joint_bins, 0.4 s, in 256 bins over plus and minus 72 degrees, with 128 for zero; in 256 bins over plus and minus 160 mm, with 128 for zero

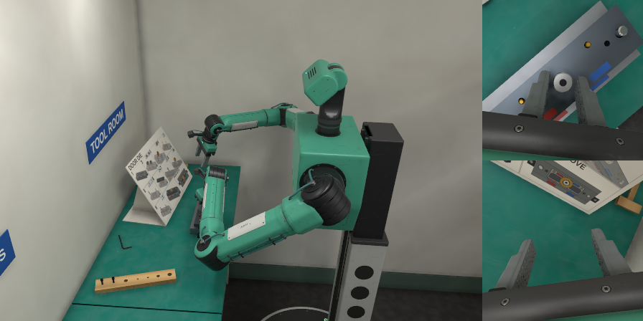R joints 34 73 -39 113 -123 81 0, 550 -484 153, 33 -16 -93, 50 -80 32, 65. L joints 52 -3 -78 92 -142 83 36, 489 -216 70, 26 -31 -91, -75 -66 0, 30. Torso joints 674. Base. Camera 247 1253 1071, 6 -88 -46, -100 -8 3

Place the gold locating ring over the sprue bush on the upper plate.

128 128 128 128 128 128 128 151 130 129 130 132 130 133 130 68 128 128 128 128
